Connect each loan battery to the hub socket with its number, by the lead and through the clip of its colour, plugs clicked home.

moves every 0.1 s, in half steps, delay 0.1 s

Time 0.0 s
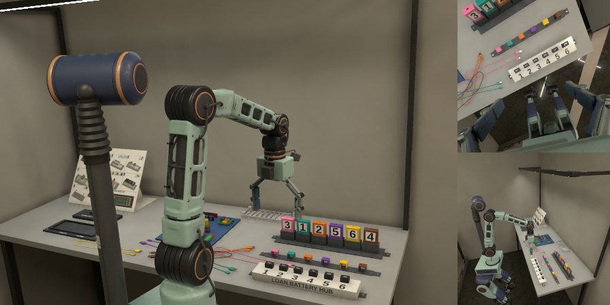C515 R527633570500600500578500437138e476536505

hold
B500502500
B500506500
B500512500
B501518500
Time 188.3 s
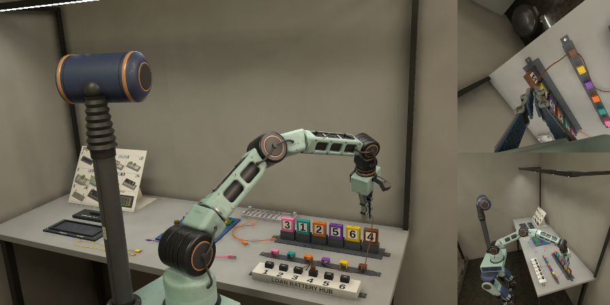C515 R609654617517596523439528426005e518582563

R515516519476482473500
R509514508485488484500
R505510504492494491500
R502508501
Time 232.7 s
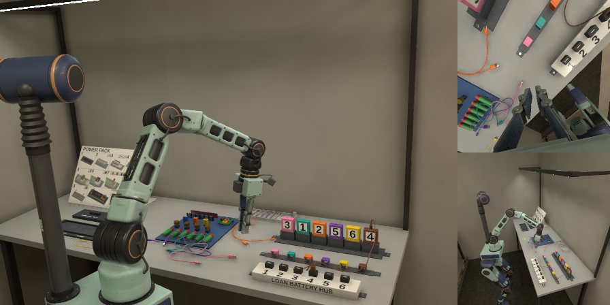C515 R501660613484598493545501411013e448556571

hold
hold
hold
hold
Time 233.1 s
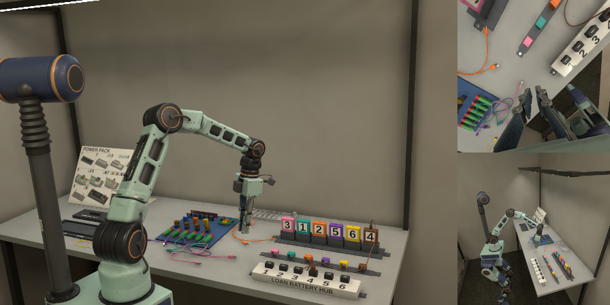C515 R501660613484598493545501411013e448556571

hold
hold
hold
hold
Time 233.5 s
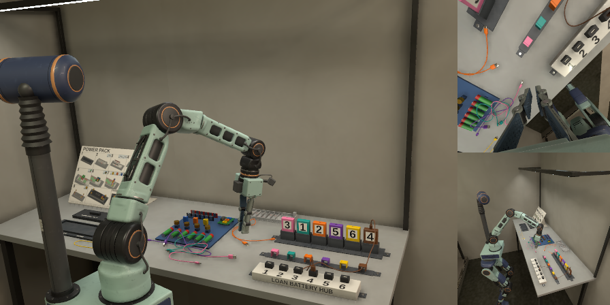C515 R501660613484598493545501411013e448556571

hold
hold
hold
hold
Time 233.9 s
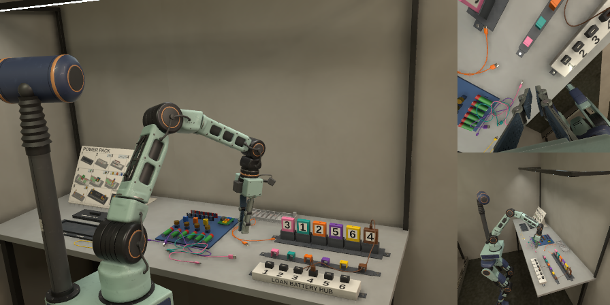C515 R501660613484598493545501411013e448556571

hold
hold
hold
hold
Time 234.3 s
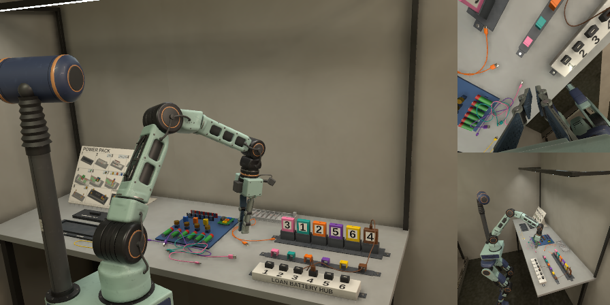C515 R501660613484598493545501411013e448556571

hold
hold
hold
hold
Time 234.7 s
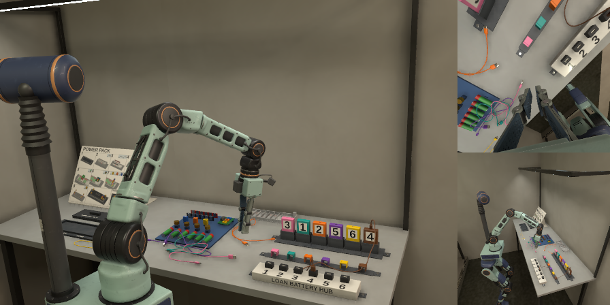C515 R501660613484598493545501411013e448556571

hold
hold
hold
hold
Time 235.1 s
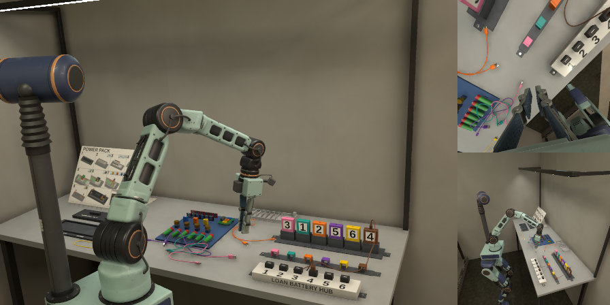C515 R501660613484598493545501411013e448556571

hold
hold
hold
R490488502499492502506
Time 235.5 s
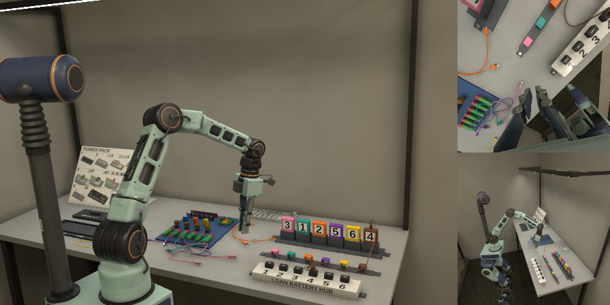C515 R501660613484598493545501411013e448556571

R476476506497482503500
R453460512495466506500
R433450516492454509500
R418458521488446511500
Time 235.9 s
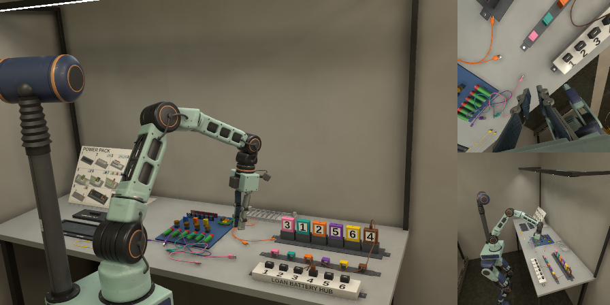C515 R494653614483598487561500421019e444553570

R404474525486440509500
R386492530484436510500
R379504532484436510500
R379510532483436507500
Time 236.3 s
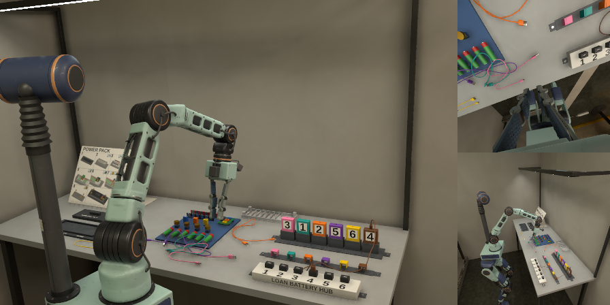C515 R471649620486594470590499456019e435554573

R383510530485438505500
R384508532485440502500
R387508532483440501500
R383510530483440498500e432532536
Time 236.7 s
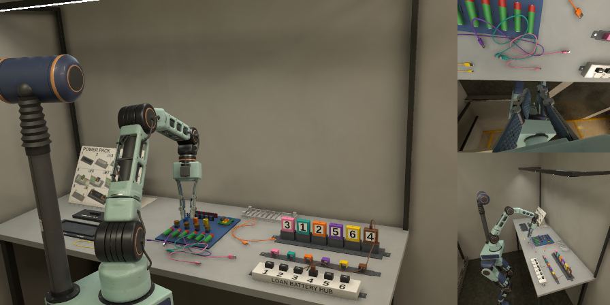C515 R446651627502589455600499502019e423558580

R381510529484440497500e424534532
R383508530486440495500
R384510532486440495500
R383524530485438492500
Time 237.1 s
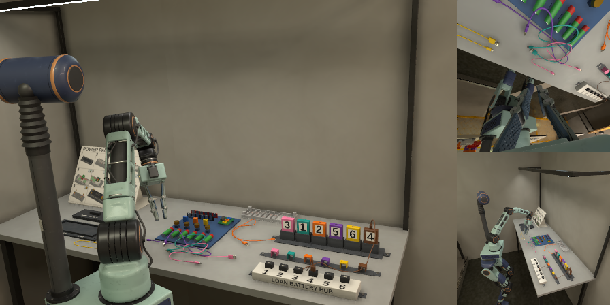C515 R420652634527583451588499547019e407567587

R387538526488436489500
R401558522491440489500
R416572520491448489500
R430578516494460492500
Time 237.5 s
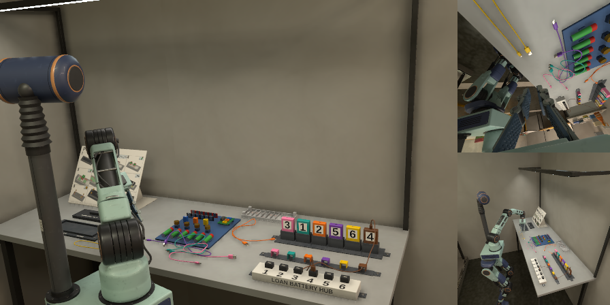C515 R397662640554575463558499582019e388580591

R437576514497472495500
R455558511500486497500
R471538509
R486518504502498501500
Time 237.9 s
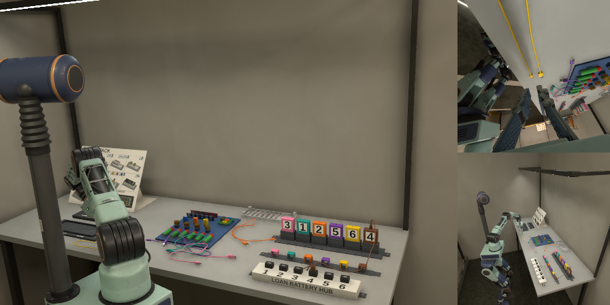C515 R385677643564571471542500591019e379593593

hold
hold
hold
hold
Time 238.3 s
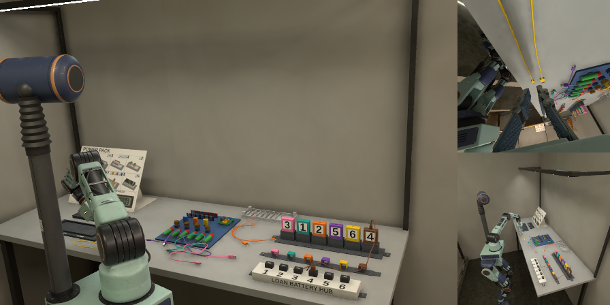C515 R383678643563572472541499591019e379593593

hold
hold
hold
hold
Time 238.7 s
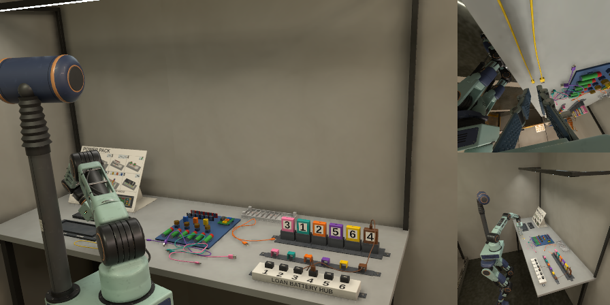C515 R383678643563572472541499591019e379593593

hold
hold
hold
hold
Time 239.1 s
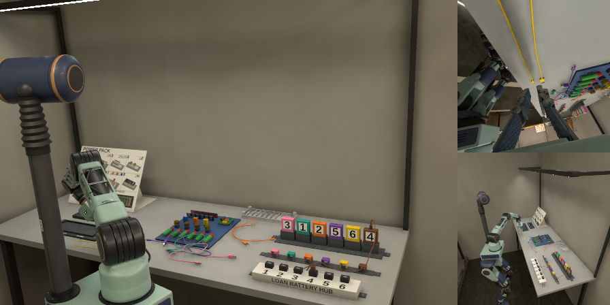C515 R383678643563572472541499591019e379593593

hold
hold
hold
hold
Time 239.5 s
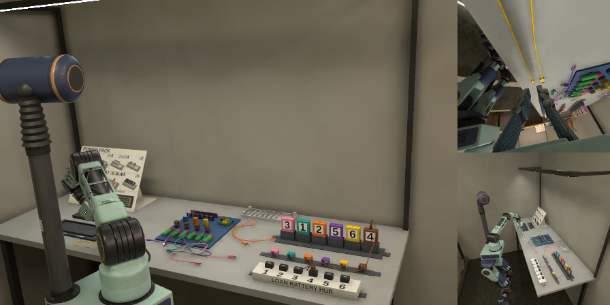C515 R384678643563572472541499591019e379593593

hold
hold
hold
hold
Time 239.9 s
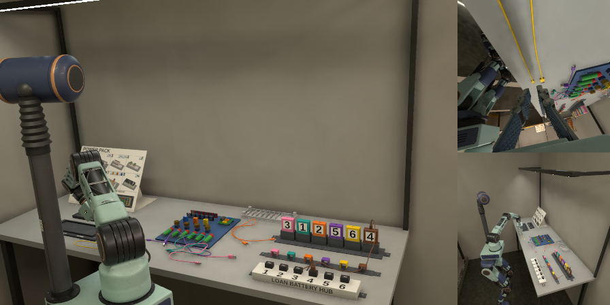C515 R384678643563572472541499591019e379593593

hold
hold
hold
hold
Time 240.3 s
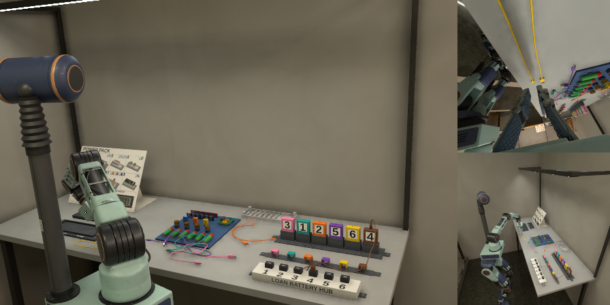C515 R384678643563572472541499591019e379593593

hold
hold
hold
hold
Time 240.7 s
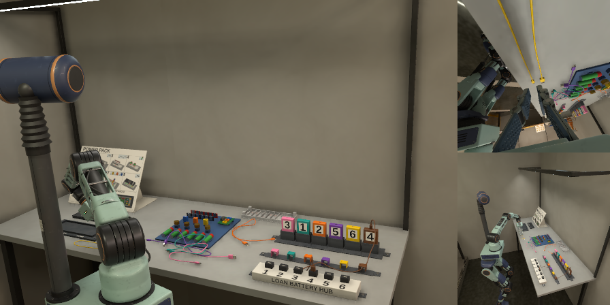C515 R384678643563572472541499591019e379593593

hold
hold
hold
hold
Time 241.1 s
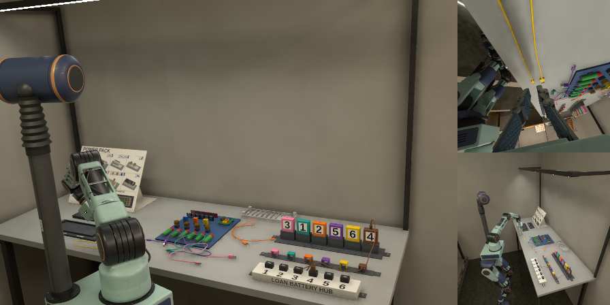C515 R383678643563572472541499591019e379593593

hold
hold
hold
hold
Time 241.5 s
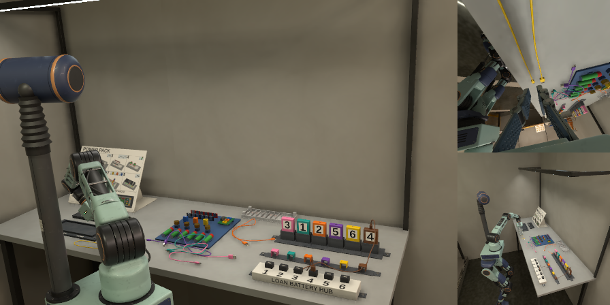C515 R384678643563572472541499591019e379593593

hold
hold
hold
hold
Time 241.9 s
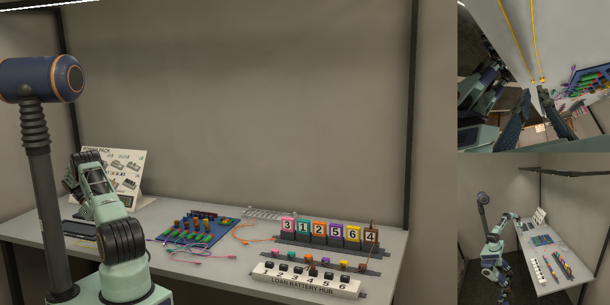C515 R384678643563572472541499591019e379593593

hold
hold
hold
hold
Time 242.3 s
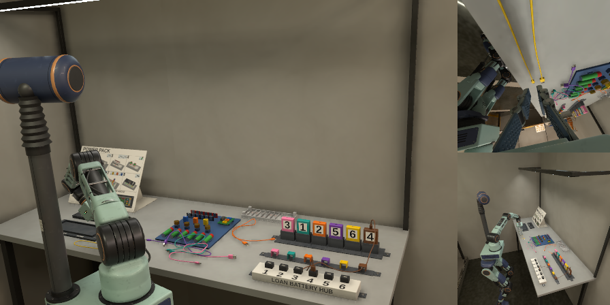C515 R384678643563572472541499591019e379593593

hold
hold
hold
hold
